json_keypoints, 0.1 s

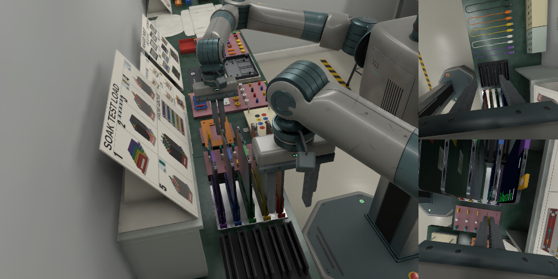R 593 -115 205, 1 16 -99, 100 -6 0, 5. L 543 325 355, 0 0 -100, 100 -6 0, 60. Camera 720 712 893, -8 -75 -65, -97 20 -11
{"right": {"points": [592.2, -134.1, 323.8, 580.7, -114.3, 205.3, 605.4, -115.9, 205.3]}, "left": {"points": [542.6, 324.7, 475.3, 582.7, 322.3, 355.2, 502.4, 326.9, 355.3]}}

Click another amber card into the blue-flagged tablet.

{"right": {"points": [592.4, -122.0, 407.2, 583.0, -102.6, 288.7, 603.0, -103.8, 288.6]}, "left": {"points": [542.4, 324.9, 474.9, 582.5, 322.4, 354.9, 502.2, 327.0, 355.0]}}
